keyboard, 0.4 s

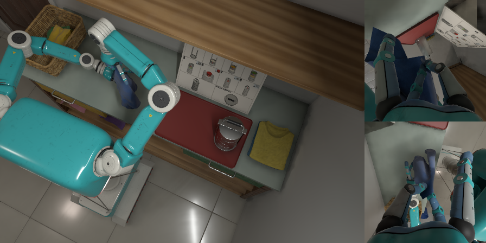R -263 946 579, 0 100 0, -87 0 -49, 0, tips 0 -5 123, 83 0 119, 0 3 123, -83 0 119. L -264 1180 641, 89 31 -33, 25 27 93, 0, tips 0 7 126, 76 0 122, 0 -3 127, -76 0 122. Base. Camera 1330, 0 94 34, 100 0 0

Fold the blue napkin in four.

-
